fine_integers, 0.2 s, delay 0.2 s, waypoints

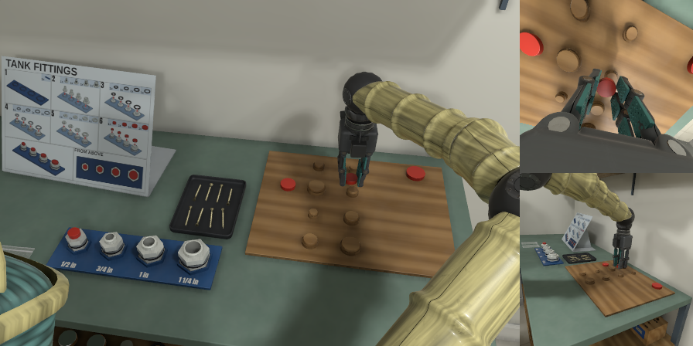R 845 -350 78, 1 0 -100, 6 -100 0, 29. Base. Camera -40 -262 869, 73 11 -67, 14 -99 -1
84542,-34993,7807,31370,1016,160,2884,0,0,0

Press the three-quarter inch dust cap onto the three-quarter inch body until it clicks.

82157,-29924,7960,31370,1055,85,2044,50,2,-6
